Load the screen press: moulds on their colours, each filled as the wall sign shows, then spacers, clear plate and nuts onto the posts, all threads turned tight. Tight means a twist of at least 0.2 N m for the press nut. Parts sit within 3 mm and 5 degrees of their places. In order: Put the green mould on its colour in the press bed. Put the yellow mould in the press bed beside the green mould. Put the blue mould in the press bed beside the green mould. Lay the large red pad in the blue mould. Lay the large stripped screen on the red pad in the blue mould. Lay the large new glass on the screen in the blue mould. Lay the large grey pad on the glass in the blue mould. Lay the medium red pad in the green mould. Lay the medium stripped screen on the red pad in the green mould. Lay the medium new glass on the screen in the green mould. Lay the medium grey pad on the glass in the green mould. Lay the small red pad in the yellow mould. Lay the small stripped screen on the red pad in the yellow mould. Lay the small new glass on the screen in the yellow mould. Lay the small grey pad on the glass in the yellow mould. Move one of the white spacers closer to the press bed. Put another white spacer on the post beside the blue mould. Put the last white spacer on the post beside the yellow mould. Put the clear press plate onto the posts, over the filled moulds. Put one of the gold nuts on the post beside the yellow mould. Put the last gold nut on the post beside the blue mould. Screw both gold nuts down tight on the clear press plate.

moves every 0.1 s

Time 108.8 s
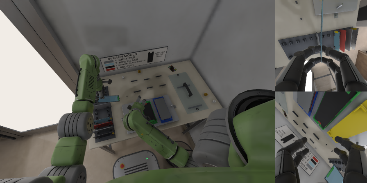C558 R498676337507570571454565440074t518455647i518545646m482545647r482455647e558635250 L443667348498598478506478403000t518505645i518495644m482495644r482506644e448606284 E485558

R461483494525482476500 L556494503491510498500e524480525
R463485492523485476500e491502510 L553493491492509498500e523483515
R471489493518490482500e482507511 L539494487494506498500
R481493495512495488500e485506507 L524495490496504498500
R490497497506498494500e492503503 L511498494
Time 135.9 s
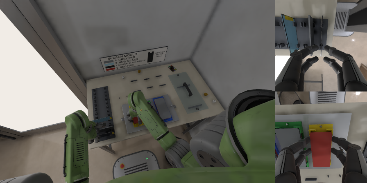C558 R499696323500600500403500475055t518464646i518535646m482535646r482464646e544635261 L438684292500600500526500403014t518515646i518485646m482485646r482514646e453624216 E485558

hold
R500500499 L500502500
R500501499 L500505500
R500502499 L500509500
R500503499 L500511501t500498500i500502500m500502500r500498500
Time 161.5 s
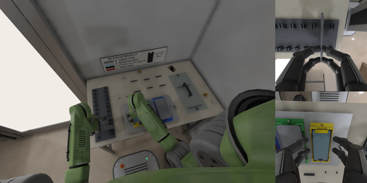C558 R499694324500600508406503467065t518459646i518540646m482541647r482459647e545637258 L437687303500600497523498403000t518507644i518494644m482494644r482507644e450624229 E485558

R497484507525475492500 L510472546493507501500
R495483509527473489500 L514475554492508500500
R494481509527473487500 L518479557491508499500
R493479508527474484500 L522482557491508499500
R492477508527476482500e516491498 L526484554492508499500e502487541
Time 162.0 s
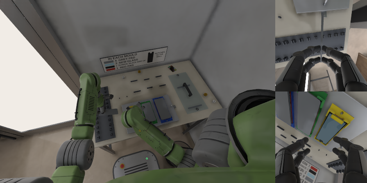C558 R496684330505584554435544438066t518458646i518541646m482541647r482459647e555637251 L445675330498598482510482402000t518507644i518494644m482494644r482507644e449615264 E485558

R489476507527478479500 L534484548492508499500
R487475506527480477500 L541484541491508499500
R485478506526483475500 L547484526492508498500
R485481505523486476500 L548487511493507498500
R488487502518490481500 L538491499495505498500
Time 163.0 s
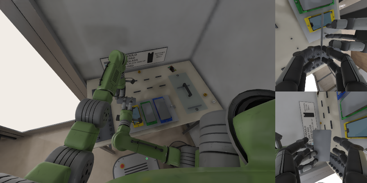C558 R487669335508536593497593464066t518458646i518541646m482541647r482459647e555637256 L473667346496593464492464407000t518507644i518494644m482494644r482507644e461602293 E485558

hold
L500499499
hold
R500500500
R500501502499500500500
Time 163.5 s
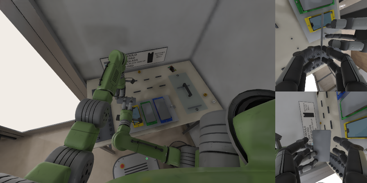C558 R487670336508536593497593464066t518458646i518541646m482541647r482459647e555637256 L473666346496593464492464407000t518507644i518494644m482494644r482507644e461602292 E485558

R501503504499500501500
R501504507499500501500
R501504508
R500503508t500502500i500499500m500498500r500502500
R500502505t500504500i500494500m500494500r500506500
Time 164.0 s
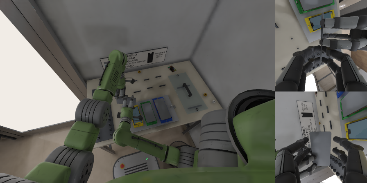C558 R487672340508538592496593463065t518459646i518540646m482540647r482460647e554637255 L473666346496593464492464407000t518507644i518494644m482494644r482507644e461602292 E485558

R500501503t500502500i500499500m500498500r500502500
hold
hold
Rm500501500r500499500 Lt500477486i500535475
Rt500505500i500495500m500495500r500505500
hold
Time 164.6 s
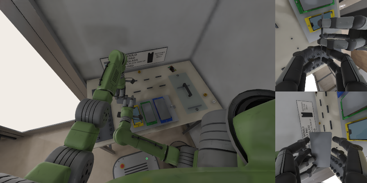C558 R487672341508538592496593463058t518463646i518537646m482537647r482463647e554637255 L473666346496593464492464407000t518507644i518494644m482494644r482507644e461602292 E485558

Rt500505500i500495500m500495500r500505500
Rt500501500i500499500m500498500r500502500
Rt500503499i500495499m500494499r500505499
hold
Rm500495499
Rt500503500i500496500
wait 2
Lt500488493i500519489m500520489r500480489
Lt500501500i500501500m500501500r500499500
Li500499500m500499500r500501500
Lt500501500i500499500m500499500r500501500
Li500499499m500499499
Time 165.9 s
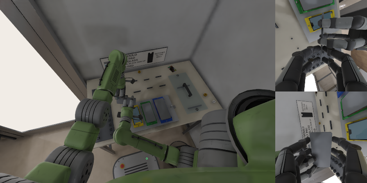C558 R487672341508538592496593462055t518465646i518535646m482535646r482465646e554637255 L473666346496593464492464407003t518510644i518491644m482491645r482510645e461602292 E485558

hold
L500497500t500505500i500495500m500494500r500505500
L500493501t500509501i500491502m500491501r500509501
R501500498498501502500 L497487504501500500500t500508502m500492502r500509501
R502502498496502505500 L493482506503500499500i500494502
R505505496491505510500 L482485506507500499500m500497501r500502501
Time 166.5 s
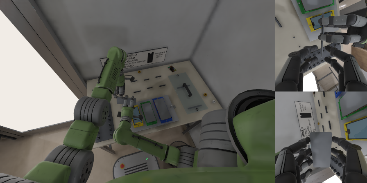C558 R488673340508541591492591460055t518465646i518535646m482535646r482465646e554637255 L472662348497594466491466406020t518519646i518483646m482482646r482518646e460599293 E485558

R508508494485508516500e501500498 L465495504513500499500r500501501e482507478
R510511491480512520500 L453504502517500499500
R511513488478515522500 L448509500519500498500
R511514487477518522500 L454509499517500498500
R511515487476520520500 L467507499512500499500
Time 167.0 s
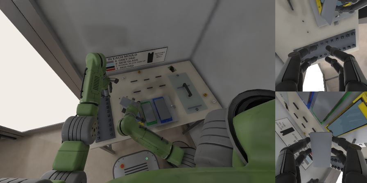C558 R493680336506572569452563439055t518465646i518535646m482535646r482465646e556637252 L450663351500600494491494401021t518519646i518481646m482481646r482520647e450610278 E485558

R510514487476521518500 L483504501507500500500
R510514488476522516500 L494502501
R509513487476524514500
R507512487475525512500
R505511487476524509500
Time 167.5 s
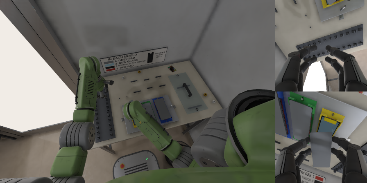C558 R498688327503596529415518450055t518465646i518535646m482535646r482465646e549636254 L445665351500600500491500400021t518519646i518481646m482481646r482520647e448613274 E485558

R504510488477523506500
R503511491481519504500
R502514494488513502500
R502516497494507501500
R501512498
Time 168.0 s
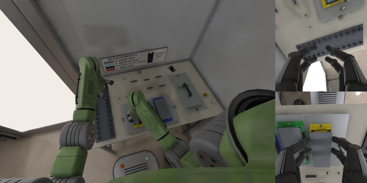C558 R499696323500600500403500475055t518465646i518535646m482535646r482465646e544637260 L445665351500600500491500400021t518519646i518481646m482481646r482520647e448613274 E485558

R501507498
R500502499
hold
hold
hold
R500500499
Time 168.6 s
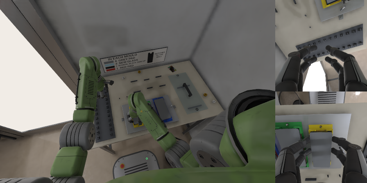C558 R499698323500600500403500475055t518465646i518535646m482535646r482465646e544637260 L445665351500600500491500400021t518519646i518481646m482481646r482520647e448613275 E485558

R500501499500500499500
R501503499
R501504499
R500504499
Ri500497500m500496500r500504500
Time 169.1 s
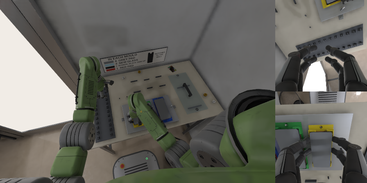C558 R499699323501600500403501475055t518465646i518535646m482535646r482465646e544637260 L445665351500600500491500400021t518519646i518481646m482481646r482520647e448613275 E485558

R500501499500499500500t500501500i500499500m500499500r500501500
Rt500499500i500501500m500501500r500499500
Rt500498500i500501500m500501500r500499500
Rt500498500i500502500m500502500r500498500
Rt500497500i500503500m500503500r500497500
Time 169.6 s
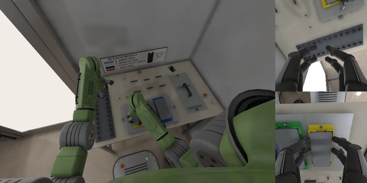C558 R499700323501600500403501474058t518463647i518537647m482537647r482463647e544638260 L445665351500600500491500400021t518519646i518481646m482481646r482520647e448613274 E485558

Rt500498500
hold
Ri500502500
Ri500501500
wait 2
R500496500 L500493499
R499491502501500500500 L500485499
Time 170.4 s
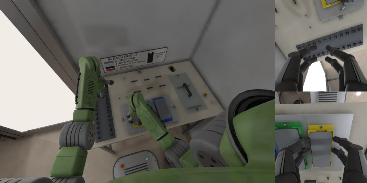C558 R499699323501600500403501474063t518461647i518540647m482539646r482461647e544637260 L445664351500600500491500400021t518519646i518481646m482481646r482520647e448612275 E485558

R497481510502500500500 L500474499
R494474520504500501500t500503500i500497500m500497500r500503500 L500467498
R488471534506500502500t500508500i500492500m500492500r500508500 L500471499
R484472545508500502500t500512500i500488500m500488500r500512500 L500480499
R482473552509500502500t500512500i500488500m500488500r500512500 L500490499
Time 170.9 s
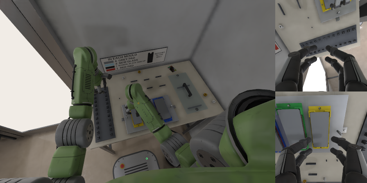C558 R494687337498600508403500474048t518468647i518533647m482532647r482467647e538635269 L445650351500600500491500400021t518519646i518481646m482481646r482520647e448606276 E485558

R482475554509500502500t500502500i500497500m500497500r500503500
R482476554509500503500t500504499i500494499m500494499r500506499 L500500499
R482477553509500503500t500503500i500496500m500496500r500504500
R482477553510500503500t500504499i500495499m500496499r500505499
R482477554510500503500t500501500i500499500m500499500r500501500
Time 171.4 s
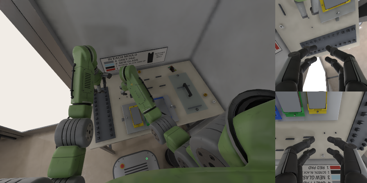C558 R484674366494597524403500474031t518476646i518524646m482524646r482476646e528630287 L445650351500600500491500400021t518519646i518481646m482481646r482520647e448605275 E485558

R482479554510500503500t500502500i500497500m500497500r500503500
R482479555510500503500t500502499i500496499m500496499r500504499
R482480555510500503500t500501500i500498500m500499500r500502500
R482481555510500503500t500498501i500502501m500502501r500498501
R482484553509500503500t500498501r500497501
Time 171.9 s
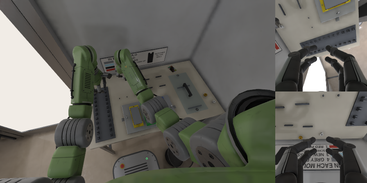C558 R475664397490592539403500474028t518478646i518522646m482522646r482479646e518619305 L445650351500600500491500400021t518519646i518481646m482481646r482520647e448605275 E485558

R483486549509500503500
R487491536507500502500
R492496522505499502500
R496499509
R499500501
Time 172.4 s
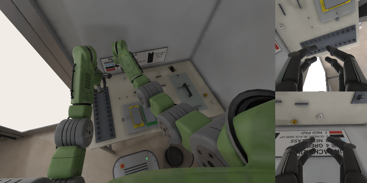C558 R469660414487587547404500474031t518477646i518524647m482523647r482477647e514610316 L445650350500600500491500400021t518519646i518481646m482481646r482520647e448605275 E485558

hold
hold
R501499499
hold
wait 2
R501501498 L501501499
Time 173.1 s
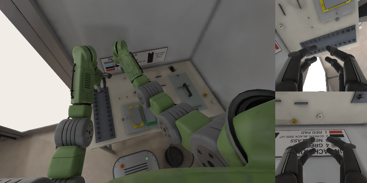C558 R469660414487587548404500474031t518477646i518524647m482523647r482477647e514610316 L445650351500600500491500400021t518519646i518481646m482481646r482520647e448605275 E485558

R501506498e499502501 L501506499e499503502
R500512498e498505502 L500511499e499507501
R500512499e498507502 L500512498e499510501
R500509499e499508502 L500510499e499510502
R501508499e499508502 L500509499e499509502
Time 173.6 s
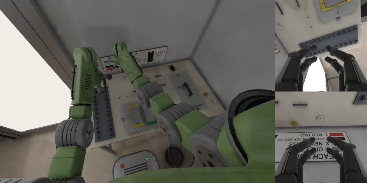C558 R469662414487587548404500474031t518477646i518524647m482523647r482477647e514610316 L445652351500600500491500400021t518519646i518481646m482481646r482520647e448606275 E485558

R501508499e499507502 L501508499e499509502
R501507499e499507502 L501507498e499509502
R500507498e498507502 L501508499e499509502
R500508498e498507501 L500509499e499509502
R501507499e499507502 L500507499e499508503
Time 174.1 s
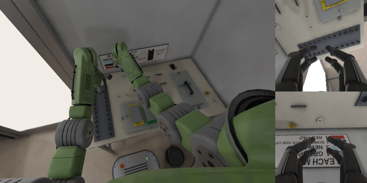C558 R468662414487587548404500474031t518477646i518524647m482523647r482477647e514610316 L445652351500600500491500400021t518519646i518481646m482481646r482520647e448606275 E485558

R501508499e499507502 L500507499e499508502
R501509499e499507502 L500508499e499509502
R500508498e498507502 L501508498e499508502
R500507498e498507502 L501508498e499508502
R501507499e499507502 L501508499e499508502
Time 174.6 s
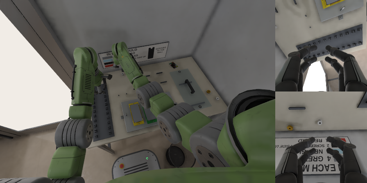C558 R468662414487587548404500474031t518477646i518524647m482523647r482477647e514610316 L445652350500600500491500400021t518519646i518481646m482481646r482520647e448606275 E485558

R501508499e499507502 L500509499e499509503
R501507499e499507502 L500507499e499509503
R500508499e498507502 L500508499e499509502
R500509499e499507502 L500509499e499509502
R501508498e499507501 L500508498e499508502
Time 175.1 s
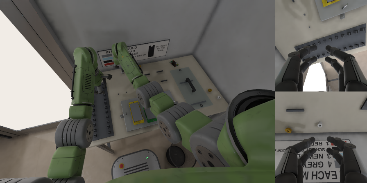C558 R468662414487587548404500474031t518477646i518524647m482523647r482477647e514610316 L445652351500600500491500400021t518519646i518481646m482481646r482520647e448606275 E485558

R501505498e499506501 L500506499e499507502
R501505499e499505502 L501506499e500507503
R500507499e498506502 L501508499e500508502
R501509499e498507502 L501508499e499509502
R501507499e499507501 L500507499e499508502
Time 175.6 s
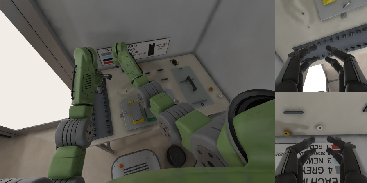C558 R469662414487587548404500474031t518477646i518524647m482523647r482477647e514610316 L445652351500600500491500400021t518519646i518481646m482481646r482520647e448606275 E485558

R501507499e499506501 L500507499e499508502
R500506498e498506502 L500506498e499507502
R500507498e498506502 L501507498e499507502
R500506499e499506502 L501507499e499507502
R501506499e499506502 L500507499e499508503
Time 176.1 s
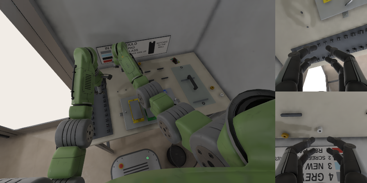C558 R468662414487587548404500474031t518477646i518524647m482523647r482477647e514610316 L445652351500600500491500400021t518519646i518481646m482481646r482520647e448606275 E485558

R501507499e499506501 L500507499e499508502
R501507499e499506501 L500507499e499507502
R501507499e499506502 L501507499e500507502
R500506499e498506502 L500506499e499507502
R500507498e498507502 L500507499e499508502
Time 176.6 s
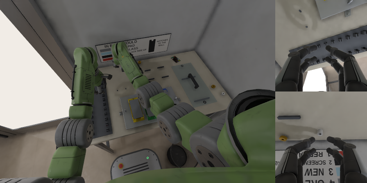C558 R469662414487587548404500474031t518477646i518524647m482523647r482477647e514610316 L445652351500600500491500400021t518519646i518481646m482481646r482520647e448606275 E485558

R500505498e499506501 L500506499e499507502
Re499504502 Le500505503
R501499499e499502502 Le500502503
Re499501502 Le500501502
hold
